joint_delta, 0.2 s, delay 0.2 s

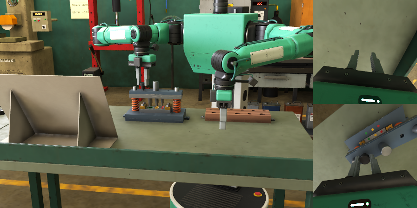R joints 90 38 -85 109 -88 94 -113, 541 -140 158, 0 0 -100, -7 100 0, 26. L joints 92 40 -98 75 93 -83 -32, 706 302 95, 0 0 -100, 92 39 0, 32. Torso joints 635. Base. Camera 1749 728 474, -80 -53 -27, -55 84 -2

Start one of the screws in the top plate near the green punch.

R507499492500503495999474 L509499492499507501499500 T496 B500500500
